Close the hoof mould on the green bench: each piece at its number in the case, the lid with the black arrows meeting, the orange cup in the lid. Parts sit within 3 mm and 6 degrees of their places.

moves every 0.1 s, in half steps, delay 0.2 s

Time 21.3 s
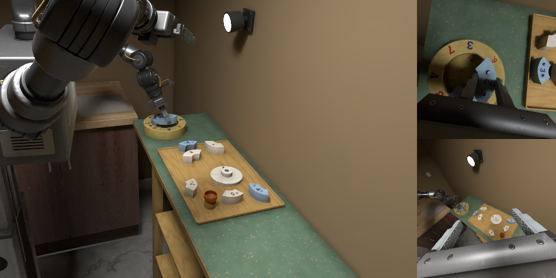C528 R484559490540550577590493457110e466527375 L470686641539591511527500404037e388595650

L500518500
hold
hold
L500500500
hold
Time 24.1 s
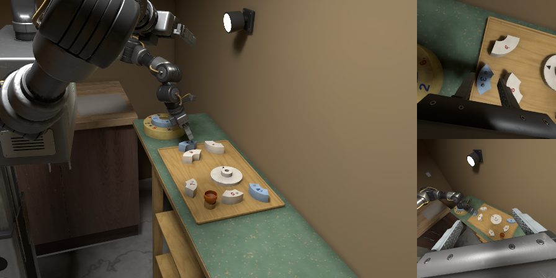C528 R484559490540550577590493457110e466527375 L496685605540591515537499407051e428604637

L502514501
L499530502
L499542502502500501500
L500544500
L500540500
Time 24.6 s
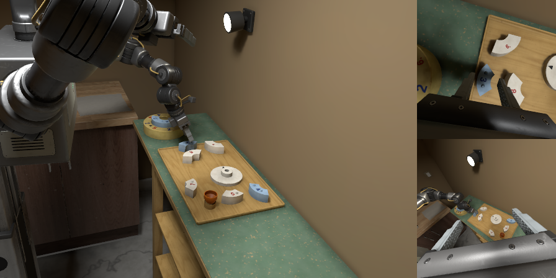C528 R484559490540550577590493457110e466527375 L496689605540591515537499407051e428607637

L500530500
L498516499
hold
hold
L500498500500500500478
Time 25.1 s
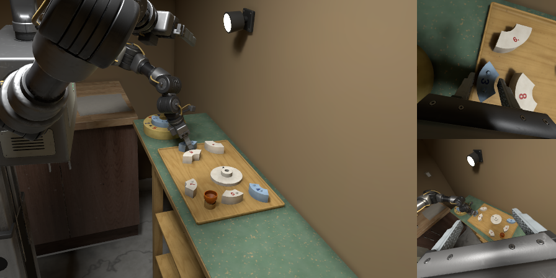C528 R485559490540550577590493457110e466527375 L496697605540590516537500407051e427611636

hold
hold
L500500500
hold
hold
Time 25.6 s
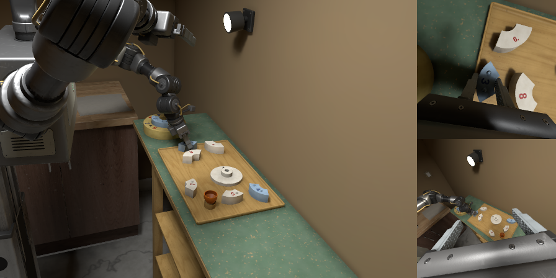C528 R484559490540550577590493457110e466527375 L496697605540590516537500407037e427611636

hold
L500500500500500500490
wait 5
L500476500
L499450502e501468509
L499426510500508500500e490454518
L494420519500518500500e476446524
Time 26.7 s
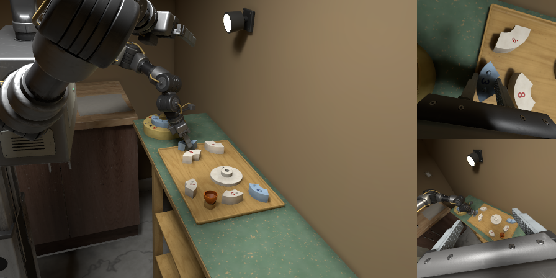C528 R485559490540550577590493457110e466527375 L496692605540590516537500407036e427608636

L489434530500528500500e453458532
L486458540500534500500e440470532
L484480545500536500500
L486488546500538500500
L487492544500540500500
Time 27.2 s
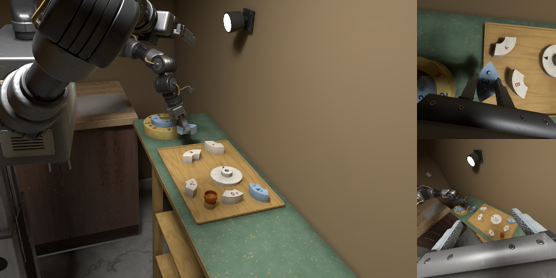C528 R484559490540550577590493458110e466527375 L493678613542591506513501401036e416598644

L487492544499538498500
L485492543499538498500
L483492543500538500500
L483492543500538500500
L482494545500538500500
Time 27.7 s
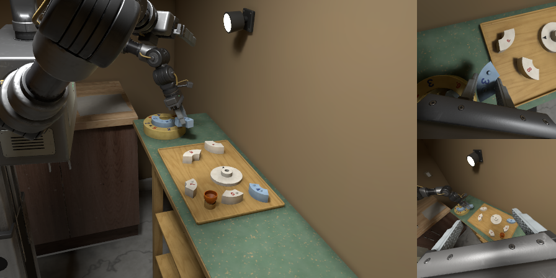C528 R484559490540550577590493457110e466527375 L489676624542590491478500402036e404596648

L483494543500538500500
L483492543500538500500
L483492543502538501500
L482494545502538501500
L485494543500538500500
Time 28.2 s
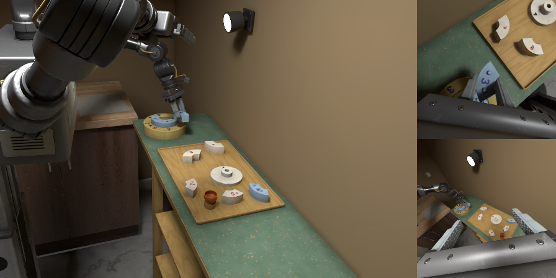C528 R484559490540550577590493457110e466527375 L485675636536590477446500416036e400593649

L482494545500538500500
L482492545500538500500
L482494545502538501500
L483496543502538501500
L481500540500536500500e557482484
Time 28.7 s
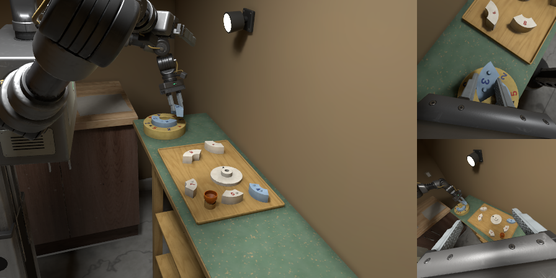C528 R484559490540550577590493457110e466527375 L480673648527590466421500438036e407591647

L486510533500530500500e555486483
L490520526502522501500e548496486
L493526515502512501500e528504490
L496522505e512504495
L498516499e502504499
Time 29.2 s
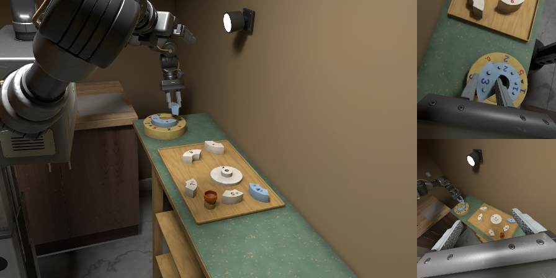C528 R485559490540550577590493457110e466527375 L477676656518590461409500458036e419589643

L500506500500500500500e502502499
hold
hold
L501502498505496506500
L501508498507494511500
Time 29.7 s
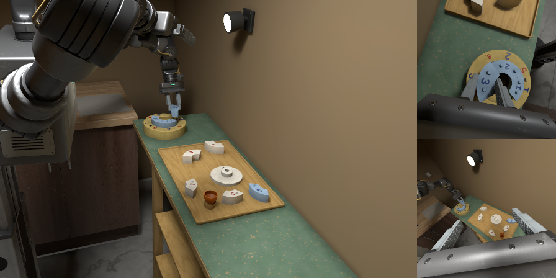C528 R484559490540550577590493457110e466527375 L477678656518590461409500459036e420590643

L497522497
L495536496501498504500
L492542498
L496536499
L496528499
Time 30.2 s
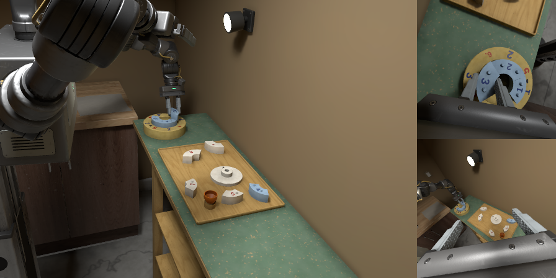C528 R484559490540550577590493457110e466527375 L476685655514592464410496456036e422593642

L499520498
L500510500
L498504499502500501500
L498502499
hold
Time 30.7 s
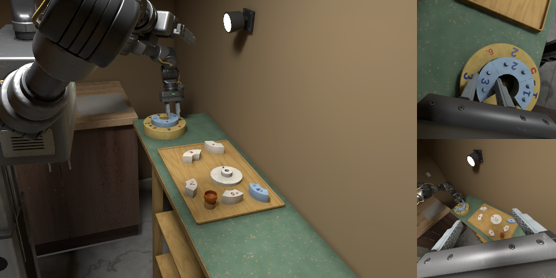C528 R484559490540550577590493457110e466527375 L476689655514592464410497456036e423596641

L500500500500500500500
hold
hold
hold
L500500500500500500513
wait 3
L500498500
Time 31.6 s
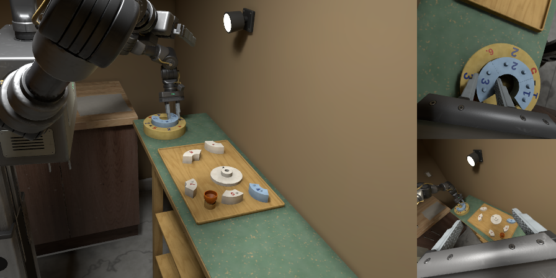C528 R484559490540550577590493457110e466527375 L476690655515592464410497456045e422596642

L500480500
L498456499
L500436494502490501500
L503428490501478502500
L507444485501470502500
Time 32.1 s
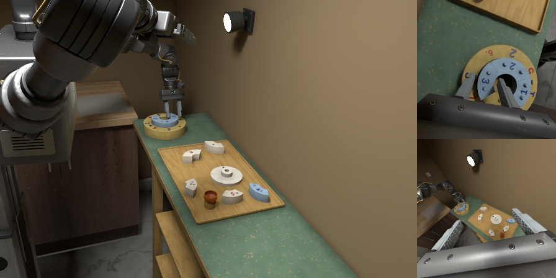C528 R485559490540550577590493457110e466527375 L476684655515593465411497455049e419591644

L508472481503464503500
L510492482503462503500
L510498482504460501500
L510500482502460501500
L506500481501460502500
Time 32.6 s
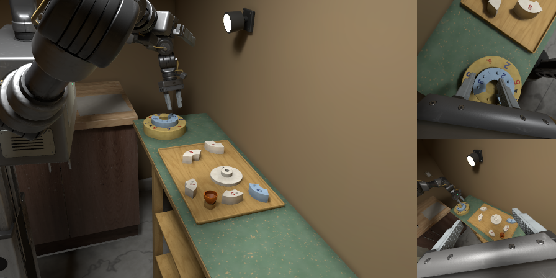C528 R484559490540550577590493457110e466527375 L478674651522594473428497431049e407588647

L506500481501460502500
L508500481503460503500
L508502481503460505500
L508500481501460504500
L508500481501460502500
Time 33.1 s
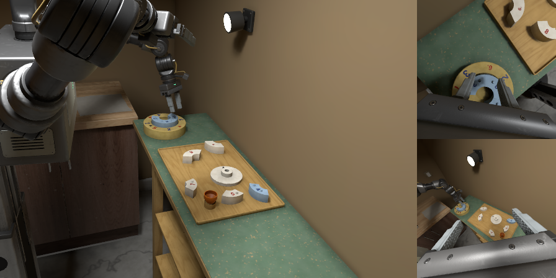C528 R484559490540550577590493457110e466527375 L480674646527595485458498409049e403589648

L506500481501460502500
L506500481501460504500
L506500481501460504500
L506500481501460504500
L506500481499460504500
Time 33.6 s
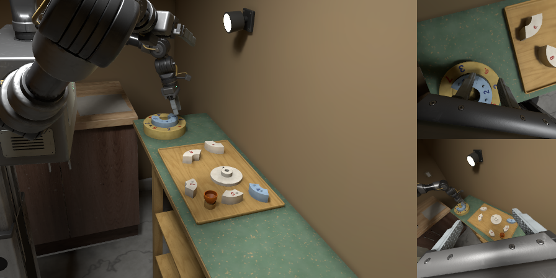C528 R484559490540550577590493457110e466527375 L482674641528596496493498400049e405590648

L505500483499460504500
L506500481499460504500e530494492
L504500480499462504500
L504500480499462504500
L504502480498460506500
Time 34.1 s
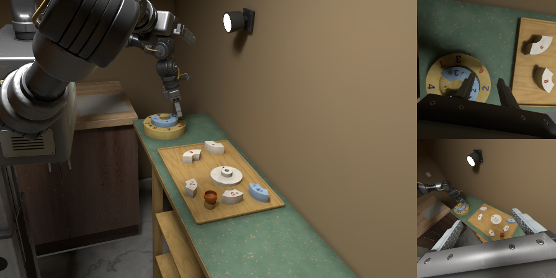C528 R484559490540550577590493457110e466526375 L483675637524597505529497404049e410590646

L506500481499460504500
L506500481499460504500
L504500480499462504500
L503498484499470504500
L502500488498478501500e521492492
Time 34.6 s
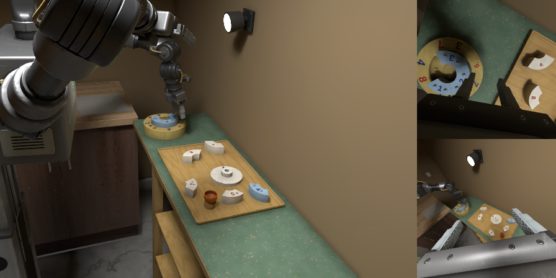C528 R484559490540550577590493457110e466526375 L484675632518598511561498421049e419591644

hold
L499500498500496500500
hold
L500500500
hold
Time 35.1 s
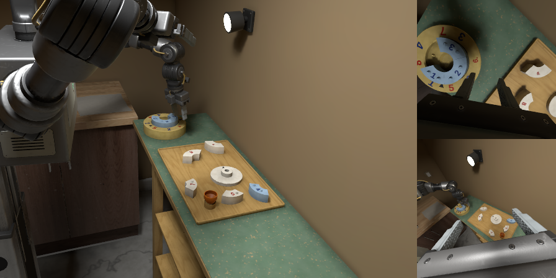C528 R484559490540550577590493457110e466527375 L485675629515598513571498430049e421589643

B500500495
B500500484
B500500469
R499500496 L501498496 B500500455
B500500445
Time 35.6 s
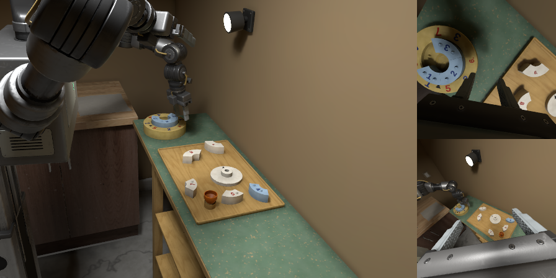C528 R484559486543550575588493454110e461527372 L491675625516598512568498426049e428589641

L504498495 B500500435
R499500496 B500500429
B499500424
B499500423
R498498499 B499500424
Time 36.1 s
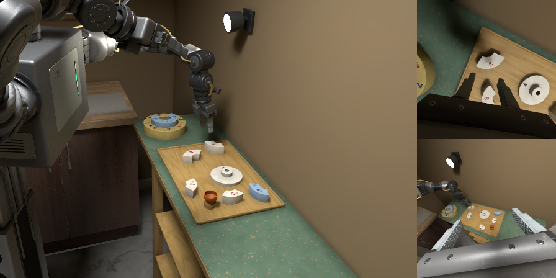C528 R481559461560550563575493434110e431527356 L521675595518598508548498412049e463589625

B499500428
B499500434
B499500442
B499500452
B499500466
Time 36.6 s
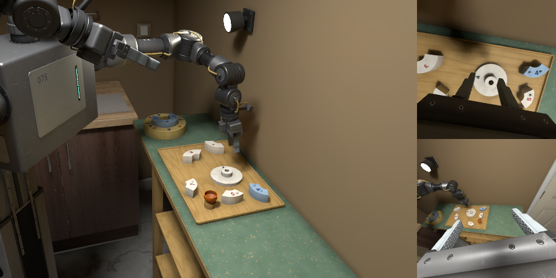C528 R471559436574550546556493417110e396527348 L543675556519598503524498403049e495589600

R501500504 L499500504 B500500479
hold
L500502506
R503500503 L501502504
hold
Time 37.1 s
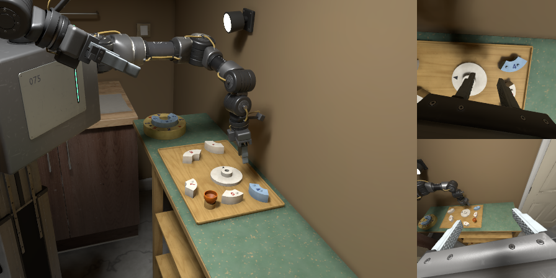C528 R467559430577550540550493413110e386527347 L547675545520598502518498402049e502589592

hold
L499498498
hold
hold
hold
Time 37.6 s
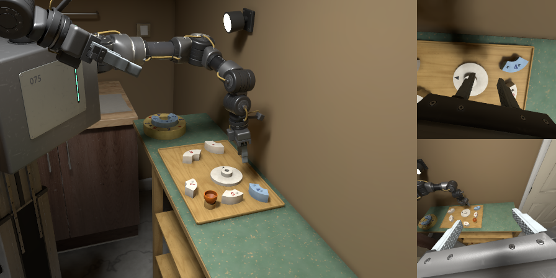C528 R467559431577550540550493414110e387527347 L547675545520598502518498402049e502589592

L502500499500492500500e504494493
L504500495499482502500e512484483
L505500491499470504500
L507502492499464504500e517490472
L507500490499460504500e518488468
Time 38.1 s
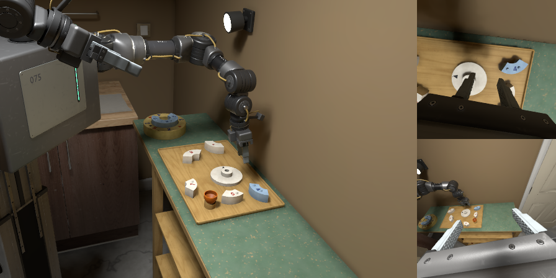C528 R467559431577550540550493414110e387527347 L547675545518598503529498404049e504588590

L509500490499460504500e518488468
L507502490499460504500e518488468
L507502490499458504500e518488470
L508500488499460504500e514486467
L508502488497460503500e512486468
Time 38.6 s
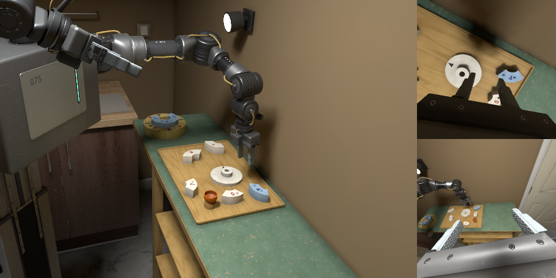C528 R467559431577550540550493414110e387527347 L550675542513599508562498421049e508584582

L507500490497460503500
L507500490497460503500
L508502488497460503500
L508502488497460503500e510496476
L507502490498460501500e508490480
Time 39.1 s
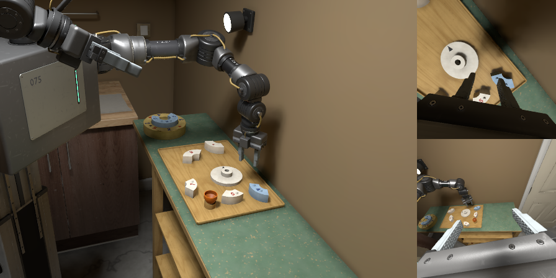C528 R467559431577550540550493414110e386527347 L552676539506599509586499449049e511584575

L508500488496460501500e505494478
L508502488496460501500e505500483
L510500486496460501500e506496481
L510500488496460501500e505496483
L507502490498460501500
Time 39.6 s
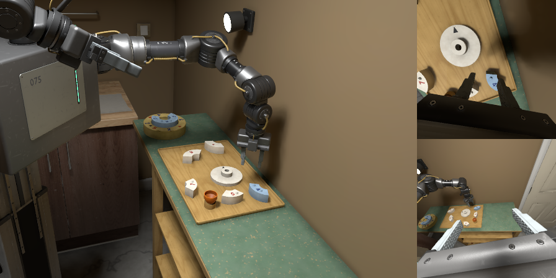C528 R467559431577549540550493414110e387527347 L554676536502600507599499483049e513582569

L509500486496460501500
L508502488496460501500
L510502488496460501500
L510502488496460499500
L510504486496460499500
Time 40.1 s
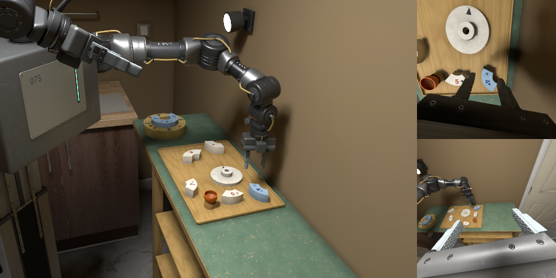C528 R467559431577550540550493414110e387527347 L557676533499600503598500520049e514584566

L510510488496460499500
L507520490496468499500
L504528493498476499500
L504528495498486499500
L502524499
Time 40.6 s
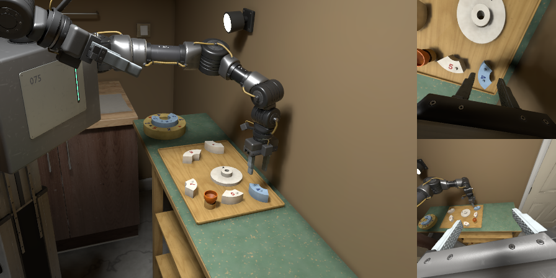C528 R467559431577550540550493414110e387527347 L559680530499600500587500549049e514589563

L500516500
L498508499
L498504499
hold
hold
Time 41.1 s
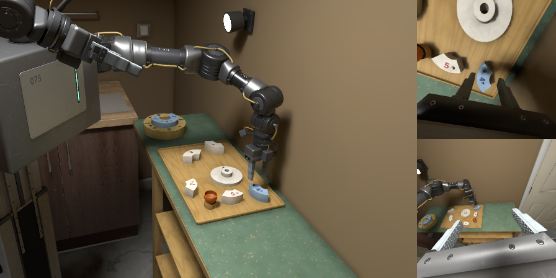C528 R467559431577550540550493414110e387527347 L559684529500600500586500551049e514592563

hold
L504512489501502498500
L505526478501504498500
L502544480500504500500
L501550490
L501550498500502500500
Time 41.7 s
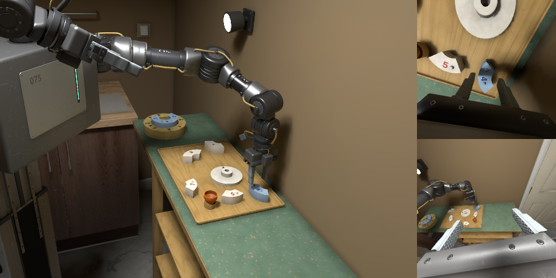C528 R467559431577550540550493414110e387527347 L559689526500600500587500549049e514595559

L502538501
L500522500
L498508499
hold
L500498500500500500477
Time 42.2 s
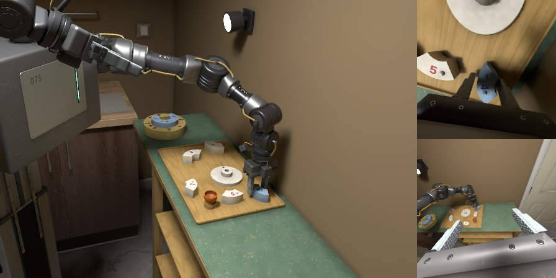C528 R467559431577550540550493414110e387527347 L559698526500600500587500548049e514600556

hold
hold
hold
hold
hold
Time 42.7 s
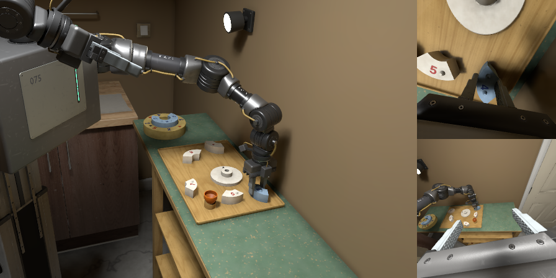C528 R467559431577550540550493414110e387527347 L560698526500600500587500548036e514600556

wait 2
L500476500
L499450502e504462516
L496420505500506500500
L491410510500514500500
L484422518500524500500
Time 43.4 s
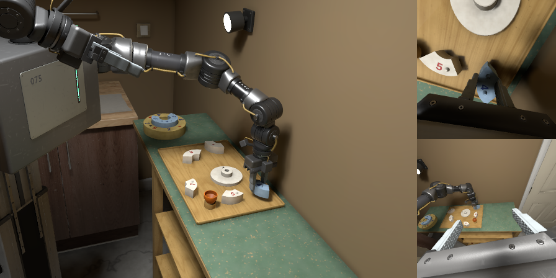C528 R467559431577550540550493414110e387527347 L559689526500600500588500547036e515594559

L480448525500532500500
L479472529502538501500
L480486530501538502500
L480492530499538502500
L479494527500538500500
